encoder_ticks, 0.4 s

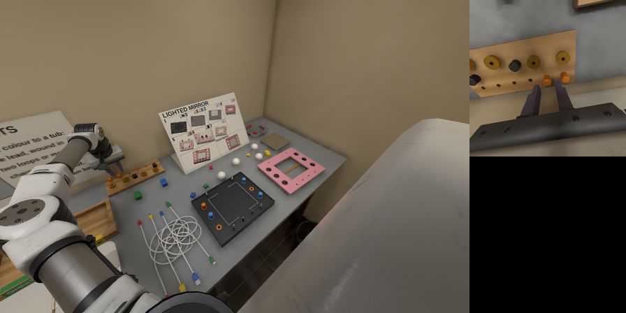R joints -29 96 99 51 85 77 154, 962 53 57, 20 2 -98, -8 100 0, 29. Torso joints 572. Base. Head -38 40. Camera 236 -52 573, 60 -47 -65, -62 -79 0
1714,3142,3169,2628,3015,2926,3800,29,572,0,0,2048,1615,2508

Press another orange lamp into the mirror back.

1713,3122,3178,2632,3026,2905,3800,9,572,0,0,2048,1615,2508
